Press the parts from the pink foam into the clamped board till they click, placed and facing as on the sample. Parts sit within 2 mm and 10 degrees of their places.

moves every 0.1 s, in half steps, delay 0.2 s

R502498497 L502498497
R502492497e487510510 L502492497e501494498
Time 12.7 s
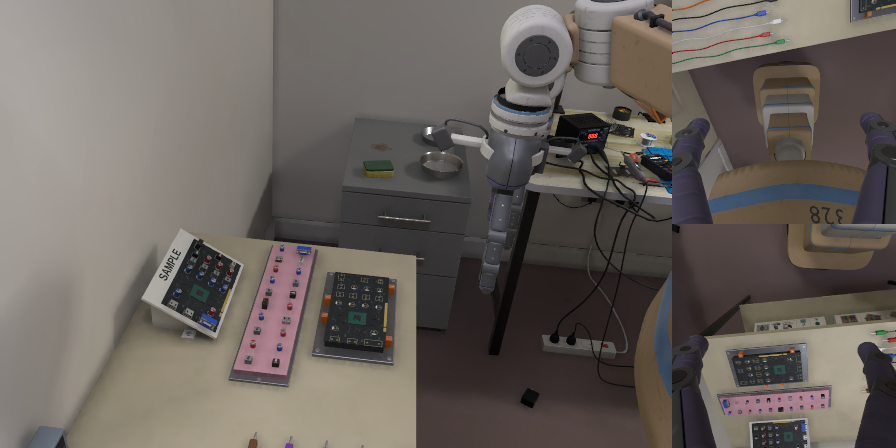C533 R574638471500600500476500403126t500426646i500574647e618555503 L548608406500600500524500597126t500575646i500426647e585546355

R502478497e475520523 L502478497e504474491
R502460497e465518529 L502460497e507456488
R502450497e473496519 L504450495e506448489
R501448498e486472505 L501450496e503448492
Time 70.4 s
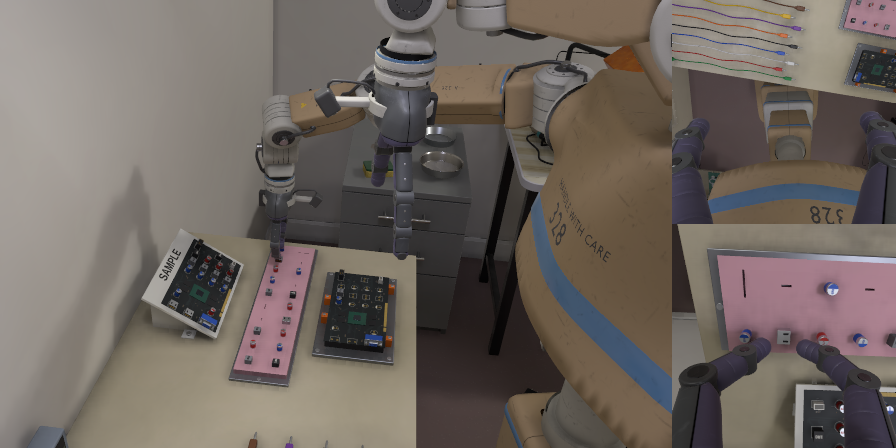C533 R478701532500600500490500401021t500481646i500518647e526607516 L517596403500600500489500599126t500575646i500426647e572531365

R507512498t500505500i500495500
R507504498
Rt500505500i500495500
Rt500505500i500495500
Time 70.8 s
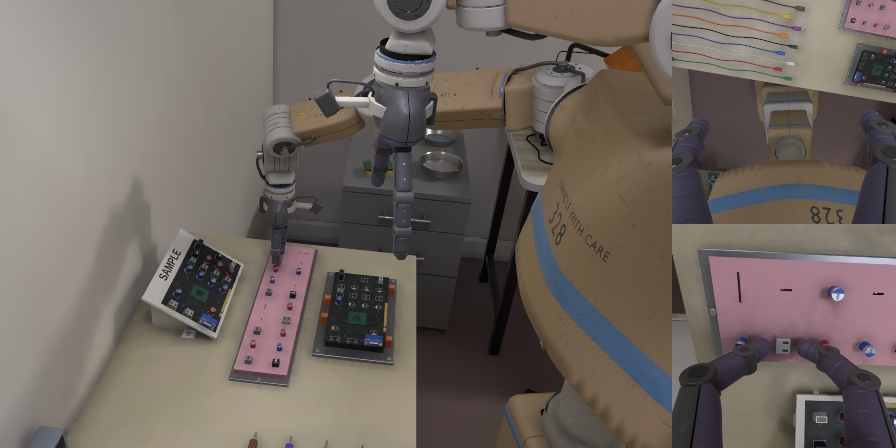C533 R478706532500600500490500401020t500482646i500518647e526611513 L517596403500600500489500599126t500575646i500426647e572531365

Rt500505500i500495500
Rt500501500i500499500
Rt500503498i500494497
Rt500506497i500490495
Rt500509496i500487494
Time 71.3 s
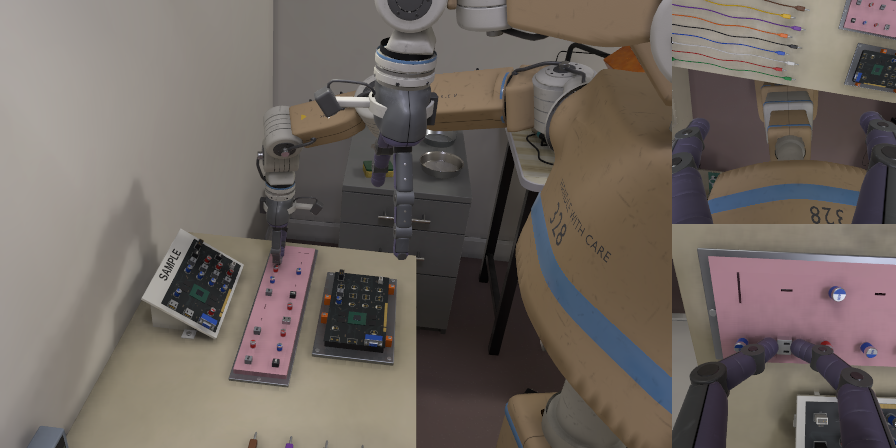C533 R478706532500600500490500401010t500487646i500513647e526611513 L517596403500600500489500599126t500575646i500426647e572531365

R505494496i500488495
R506488495
R507474498
R509462494
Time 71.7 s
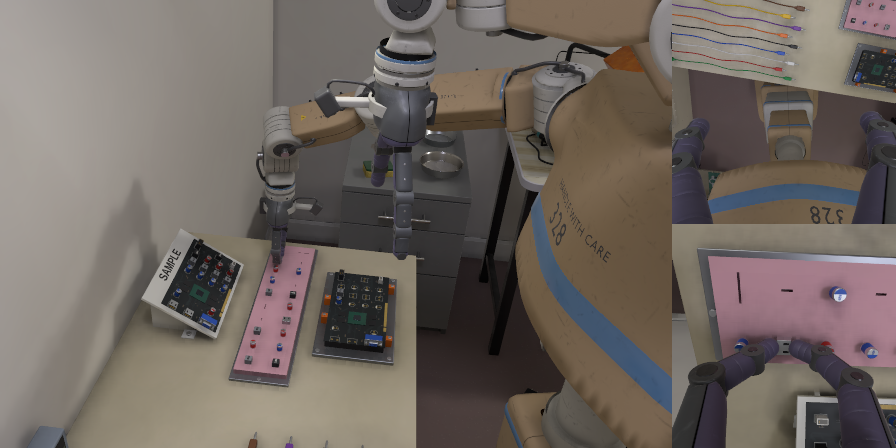C533 R478706532500600500490500401008t500488646i500512646e526611513 L517596403500600500489500599126t500575646i500426647e572531365

R521460473
R531464446
R544474415
R554488393
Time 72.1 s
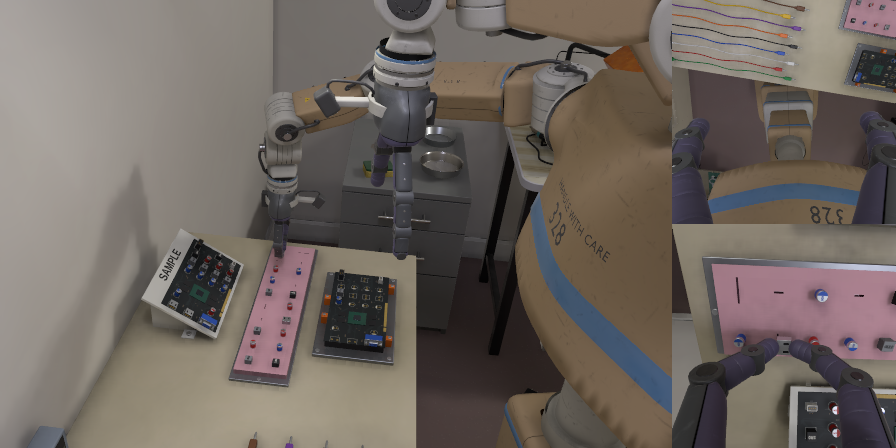C533 R480700529500600500490500401008t500488646i500512646e528605520 L517596403500600500489500599126t500575646i500426647e572531365

R559496379
R561498376e498504496
R563498374
R559498379
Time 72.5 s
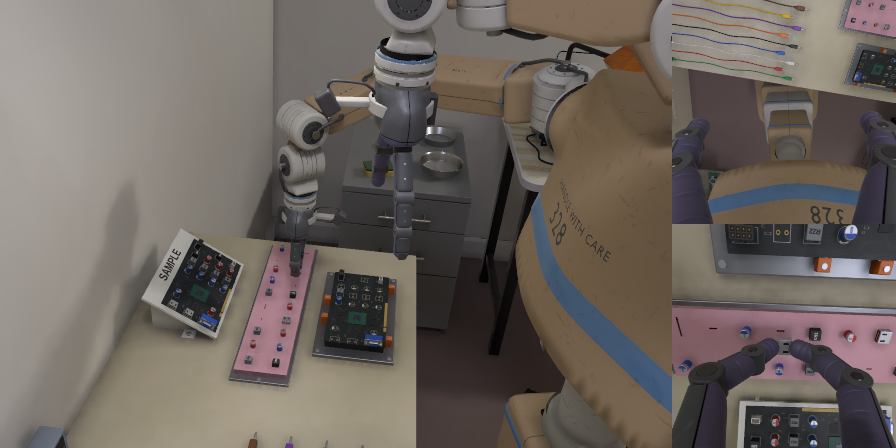C533 R491698508499600501490501401008t500488646i500512646e533603529 L517596403500600500489500599126t500575646i500426647e572531365

R561498376
R559498382e467508447
R548500403e469498449
R537502428e475500456
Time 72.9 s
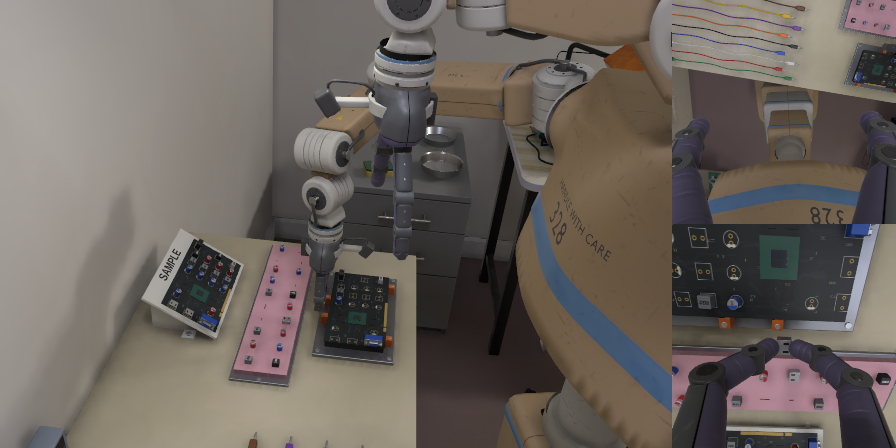C533 R502698483499600500490500401008t500488646i500512646e530605523 L517596403500600500489500599126t500575646i500426647e572531365

R521508463
R510514487
R501514498
R501510498
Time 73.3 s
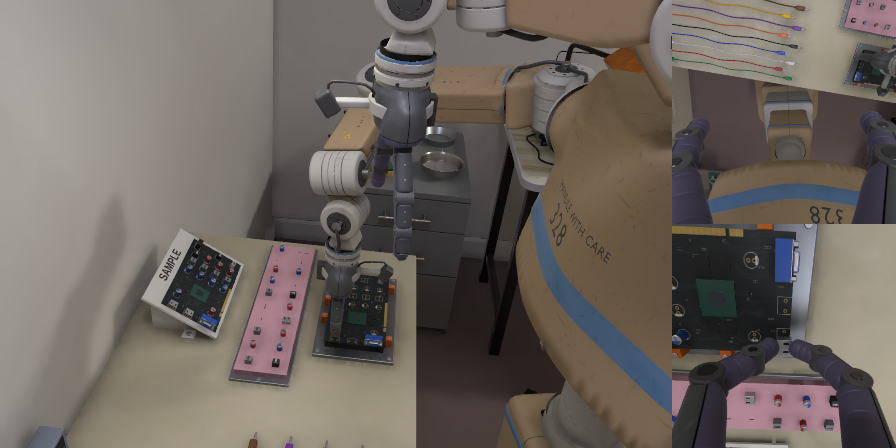C533 R509699471500600500490500401008t500488646i500512646e525606515 L517596403500600500489500599126t500575646i500426647e572531366

R501504498
hold
R504498498
R504498498
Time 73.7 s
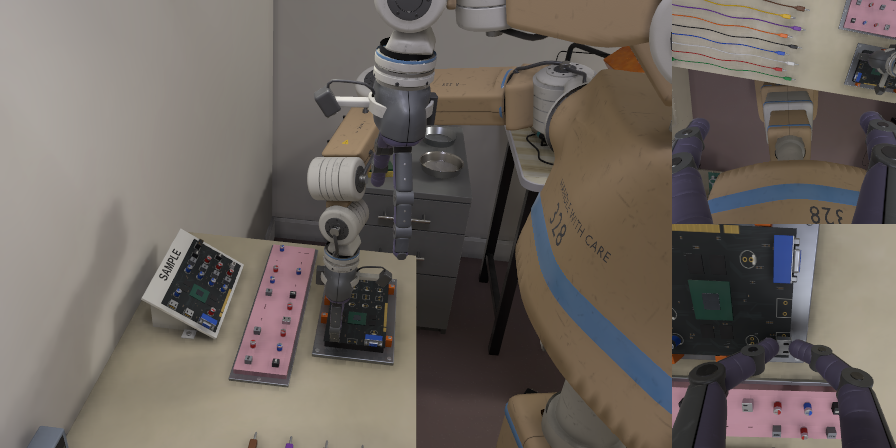C533 R508702471500600500490500401008t500488646i500512646e525607514 L517596403500600500489500599126t500575646i500426647e572531366

hold
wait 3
R499498502
hold
hold
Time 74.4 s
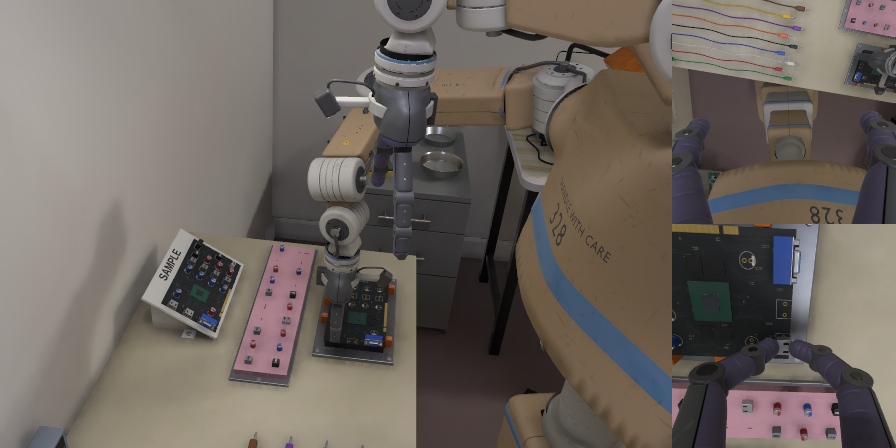C533 R509702471500600500490500401008t500488646i500512646e525608514 L517596403500600500489500599126t500575646i500426647e572531366

R502496497
hold
hold
hold
hold
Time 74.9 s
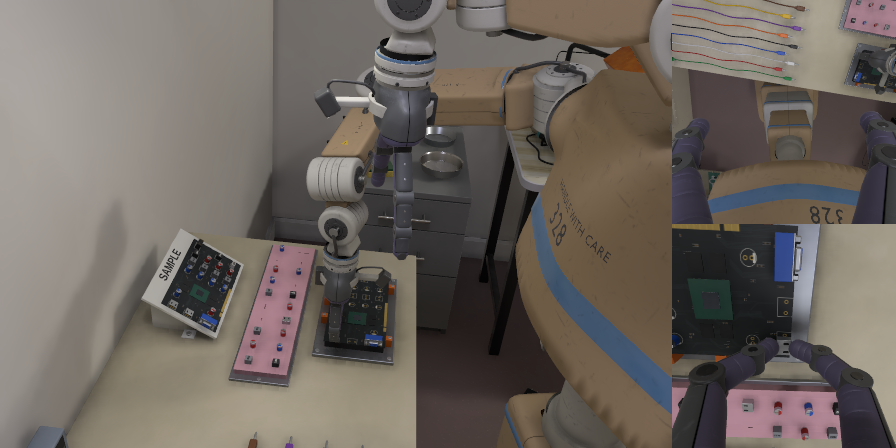C533 R508702471500600500490500401008t500488646i500512646e525608514 L517596403500600500489500599126t500575646i500426647e572531366

R504502498
R504504498
hold
R501500498
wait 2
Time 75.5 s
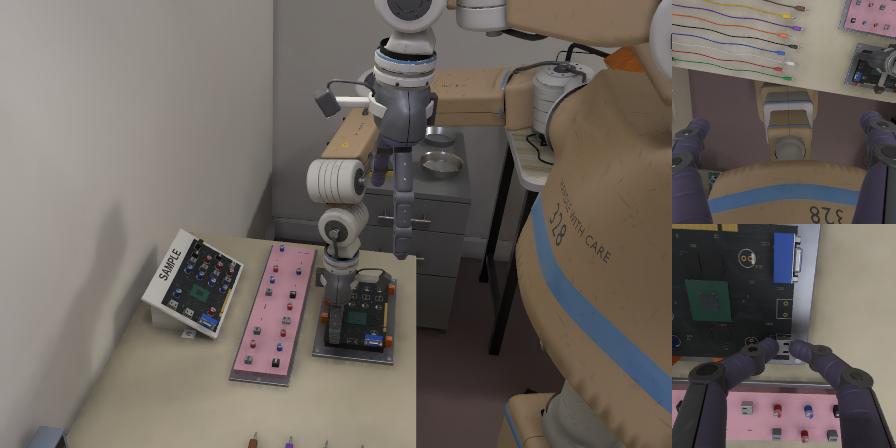C533 R508703471500600500490500401008t500488646i500512646e525608514 L517596403500600500489500599126t500575646i500426647e572531366

Rt500506497i500492497
Rt500502499i500497499
Rt500499500i500501500
Rt500497500i500503500
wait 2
